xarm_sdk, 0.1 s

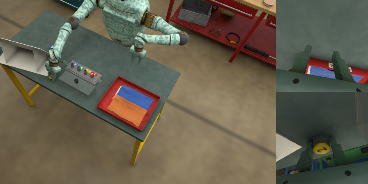R 776 -222 869, 42 -9 -90, 22 98 0, 35. L 398 281 978, 15 -1 -99, 0 100 -1, 44. Base. Camera 1377 665 2271, -49 -16 -85, -45 89 9
right.set_servo_cartesian([776.2, -222.4, 869.1, -180.0, 25.4, 167.5])
right.set_gripper_position(271)
left.set_servo_cartesian([397.5, 281.4, 977.8, -179.4, 8.7, 180.0])
left.set_gripper_position(341)
base.move(0.0, 0.0, 0.0)

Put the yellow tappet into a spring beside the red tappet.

right.set_servo_cartesian([776.8, -222.8, 869.0, -180.1, 25.9, 167.4])
right.set_gripper_position(225)
left.set_servo_cartesian([397.4, 281.3, 977.9, -179.4, 8.7, 180.0])
base.move(0.1, -0.1, 0.0)
